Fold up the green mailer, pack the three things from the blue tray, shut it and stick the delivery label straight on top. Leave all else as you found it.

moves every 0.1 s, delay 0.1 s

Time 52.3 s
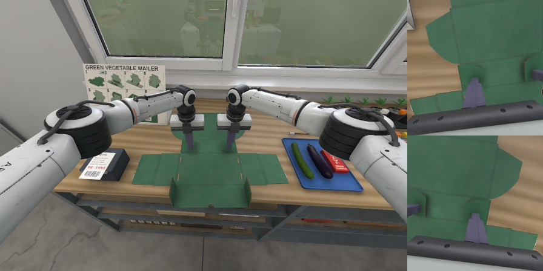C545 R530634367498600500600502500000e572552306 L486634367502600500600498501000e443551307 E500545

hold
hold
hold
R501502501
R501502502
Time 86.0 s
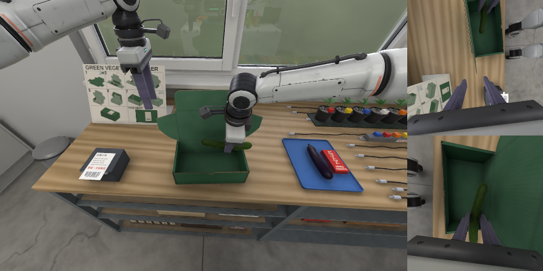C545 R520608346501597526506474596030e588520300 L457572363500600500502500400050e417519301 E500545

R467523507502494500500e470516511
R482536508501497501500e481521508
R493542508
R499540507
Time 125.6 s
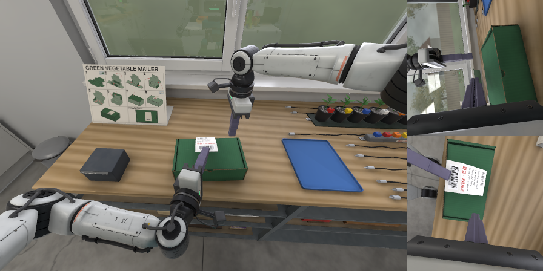C545 R529603357500600500497500600000e580523303 L506600336526514595501599485000e414589283 E500545

R500500500 L507520497e507507496
L502518496
L500516495
L500515495
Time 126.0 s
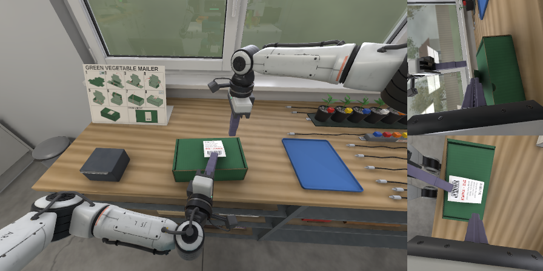C545 R529603357500600500497500600000e580523303 L511608336526514596500599485000e419592281 E500545

L500509497
hold
hold
R483507499
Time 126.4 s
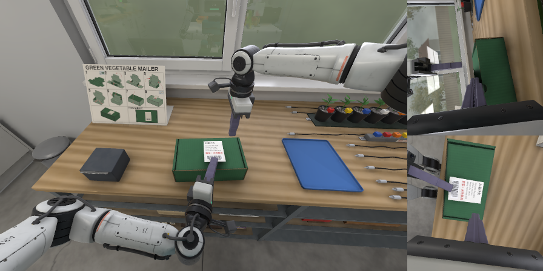C545 R529603357500600500497500600000e580523303 L511612334526514595500599485000e419594280 E500545

R466514499
R461517499e466509508
R465516499
R477518499
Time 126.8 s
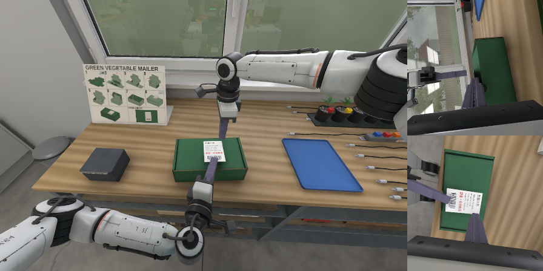C545 R517608356500600500497500600000e571527305 L511612334526514595500599485000e419594280 E500545

R489519499
R497516500 L500498500
R500510500 L500496500500500500513
R500504500
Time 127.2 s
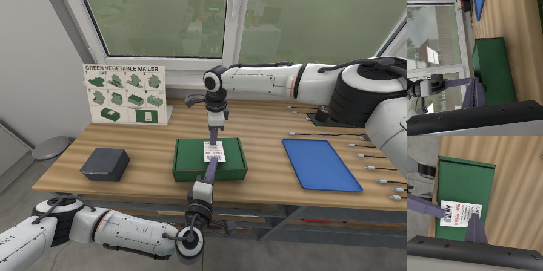C545 R511616356500600500497500600000e565531307 L511612334527514595500599485000e419594280 E500545

hold
hold
L499500498500500500487
L497499488500504500500
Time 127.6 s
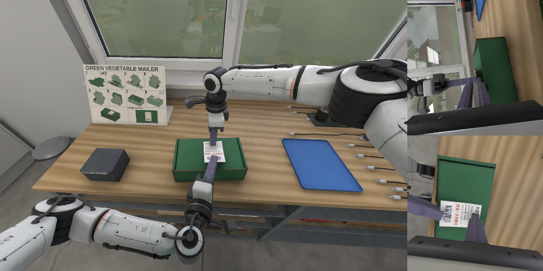C545 R511616356500600500497500600000e565532307 L511611334527514595500599485013e419594280 E500545

R500503500 L493496478500509500500
R500498500 L483491481500511500500e461482497
R501494496 L475486489500511500529e452472497
R502496483 L468487493500509500500e449469491
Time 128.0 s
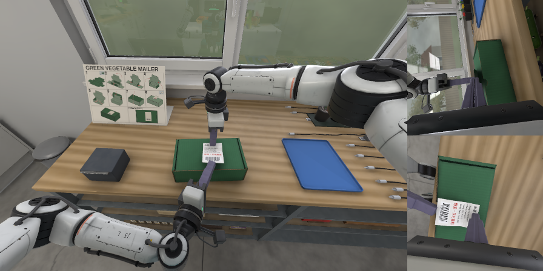C545 R510616356500600500497500600000e565531307 L507610328537514592499599485000e409590279 E500545

R501500470 L463492496500507500500e451469484
R501506477 L460495498501505500500e453468478
R501508490 L458496499501505500500e457467472
R500507497 L458497499500504500500e459466468
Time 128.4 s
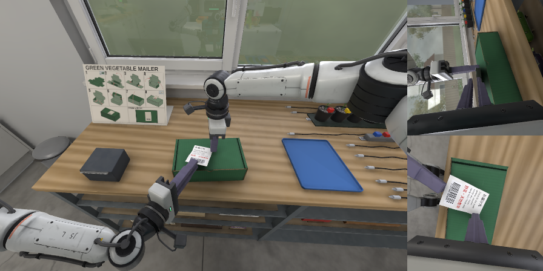C545 R511616347500600501497499600000e571528306 L492605326547514587497599486024e387576272 E500545

L457497498500504500500e464465465
L458497498500504500500
L458498499500504500500
L457497499500504500500
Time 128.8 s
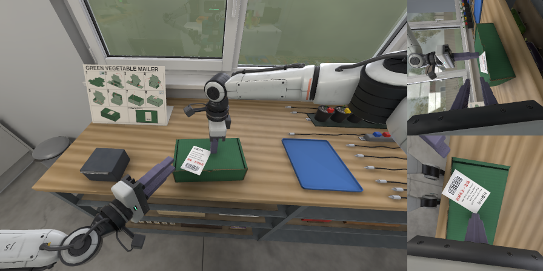C545 R511616347500600501497499600000e571528306 L473604325553514584496599486030e371561257 E500545

R500503499 L460498499500504500500
R500498498 L476499499
R500494495 L492500500
R501495484e506490498
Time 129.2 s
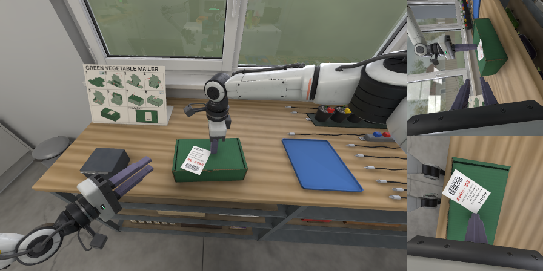C545 R511616346500600500497500600000e571528306 L457603324557514581495599486030e365549242 E500545

R501500472e510489497
R501506477
R501509490
R501506498
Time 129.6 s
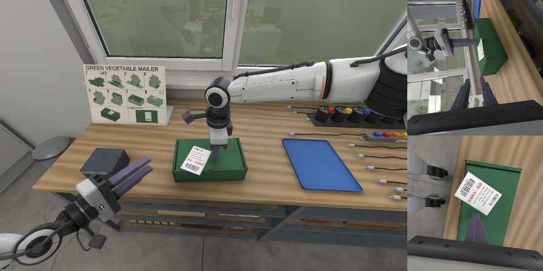C545 R511616337500600501497499600000e575525305 L457603325557514581495599486030e365549242 E500545

hold
hold
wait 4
R502485500
R507469500499500500530
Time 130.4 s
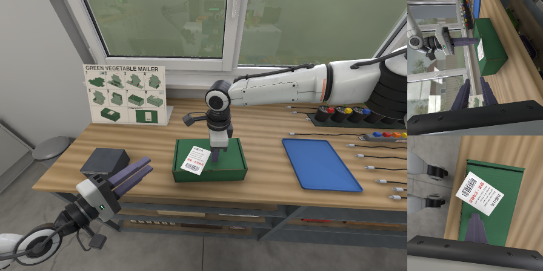C545 R511617337500600501497499600000e575525305 L457603324557514581495599486030e365549242 E500545

R520467501
R533477500e528486489
R541485501e533488486
R545488500
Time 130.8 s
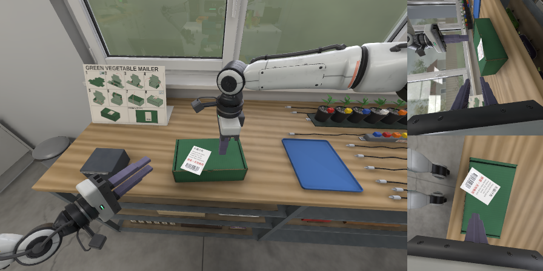C545 R520605337500600500497500600000e584519301 L457603324557514581495599486030e365549242 E500545

R547489500
R547490501
R547490501e531497480
R543490500e526496481
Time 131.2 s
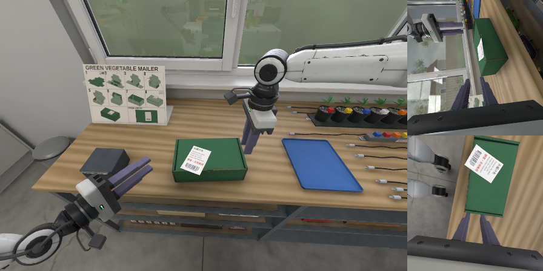C545 R540599337499600500497500600030e600518293 L457603324557514581495599486030e365549242 E500545

R526494500
R509499500
hold
hold
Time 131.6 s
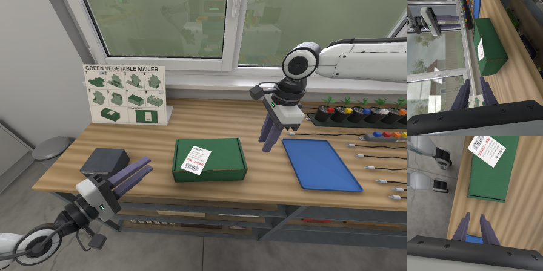C545 R552597337499600500497500600030e608517288 L457603324557514581495599486030e364549242 E500545

R487507504500500499470 L520505496501498500500
R475513508 L539511491503495500500
R471517510 L544514489503494500500e524544543
R472516510 L543514488502494500500
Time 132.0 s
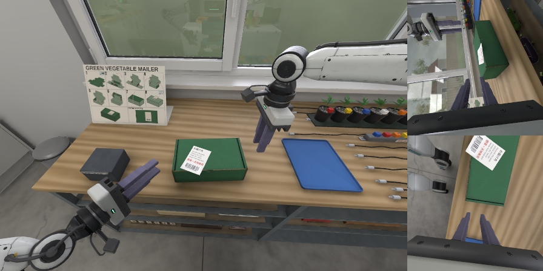C545 R547600339500600500497501600030e603518292 L466605323554512583496599488030e368557249 E500545

R471515509 L544513489502494500500
R472516509 L542513490502495500493
R475516508e478507511 L538514495502497501500
R480516506e482505508 L532514500
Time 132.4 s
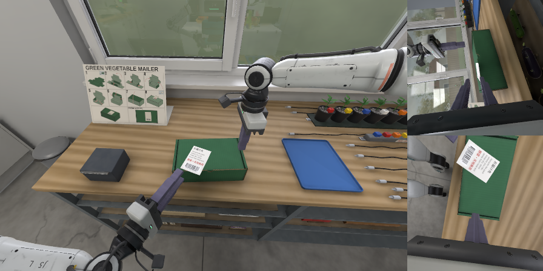C545 R534607343501600499497501600000e592522299 L485611318547509588497600491030e383578263 E500545

R488517504 L522509506
R496518502 L514504511
R499514501 L509501514e510500511
R500509500 L507500513
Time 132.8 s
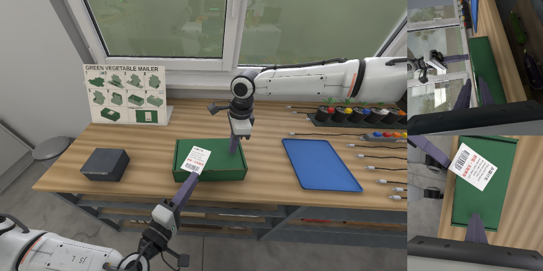C545 R529615345501600499497501600000e586525302 L495615320545509589496600492023e393587268 E500545

L504500507
hold
L500500501
hold
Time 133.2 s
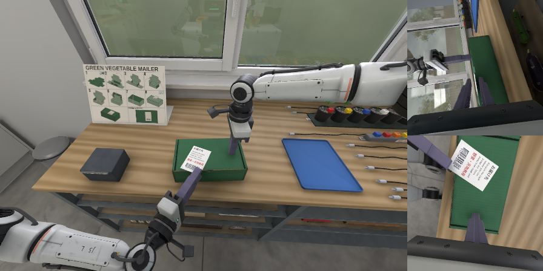C545 R528616345500600500497500600000e586526302 L497615323546509588496600492023e395586271 E500545

L500500500500499500478
hold
hold
hold
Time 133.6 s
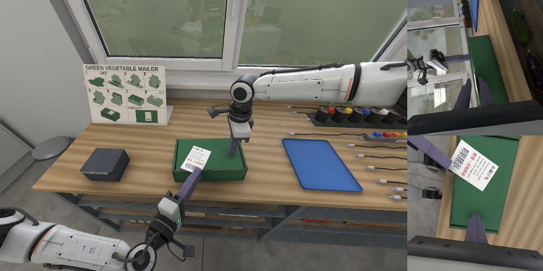C545 R528616345500600500497500600000e586526302 L497615324545509589496600492017e395587271 E500545

hold
L499497501
L499493501
L500491501
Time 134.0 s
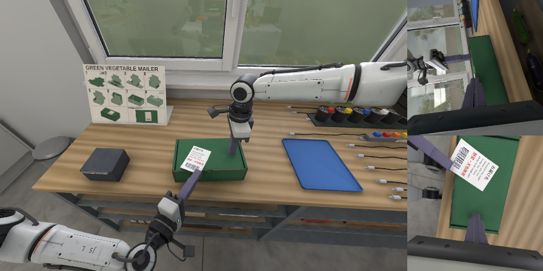C545 R528616345500600500497500600000e586526302 L497615324545509589496600492000e395586271 E500545

L500490501
L500485501
R501502500500500500500 L500479502
L501476502
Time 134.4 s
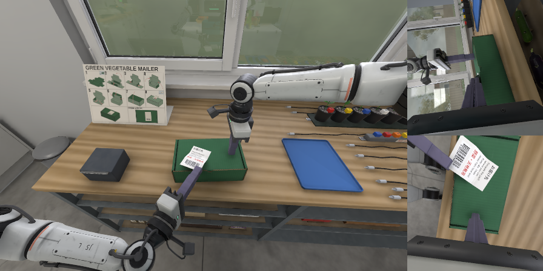C545 R528616345500600500497500600000e586526302 L497610324545509589496600492000e395585272 E500545

L501478502e498491507
L501487503
hold
hold
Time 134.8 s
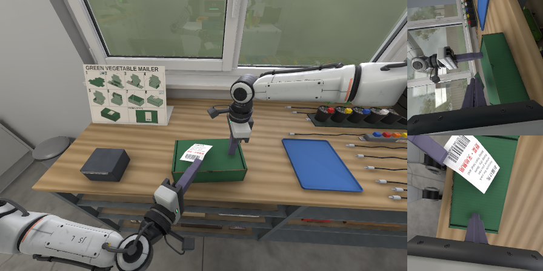C545 R528616345500600500497500600000e586526302 L498602325545509589496600492000e394582274 E500545

hold
hold
hold
hold
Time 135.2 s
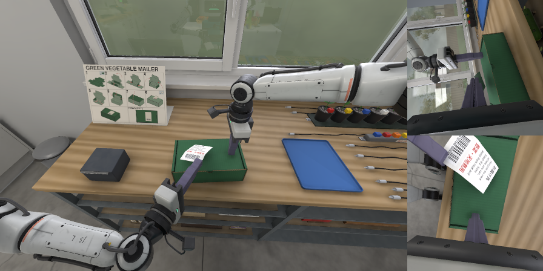C545 R528616345500600500497500600000e586526302 L498602325545509589496600492000e394582274 E500545

L512502506501494503500
L523503512502488506500
L527504513502485507500
L525504512502484507500
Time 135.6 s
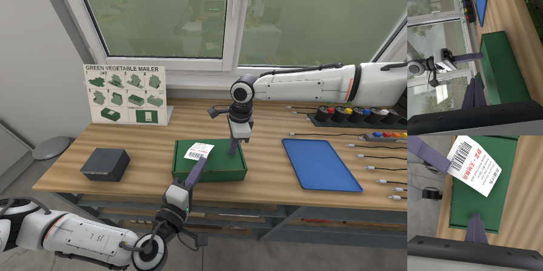C545 R528616345500600500497500600000e586526302 L503603328537509593493600493000e404588277 E500545

L525503511502484507500e562519507
L524503511502486507500
L520507509501489506500
L513511507500493503500
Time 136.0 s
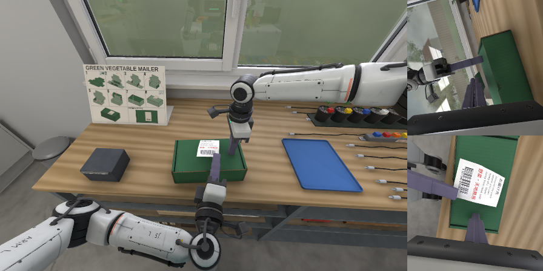C545 R528616345500600500497500600000e586526302 L514604333513508599484598494000e431597280 E500545

L507508504500497501500
hold
hold
hold
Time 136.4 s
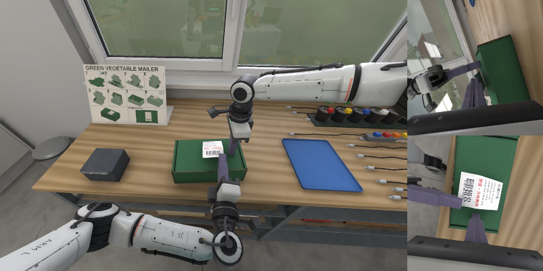C545 R528616345500600500497500600000e586526302 L517607335506508600481598493000e439599279 E500545

L499503502
L498505503
L498506503500501500500
L499507502
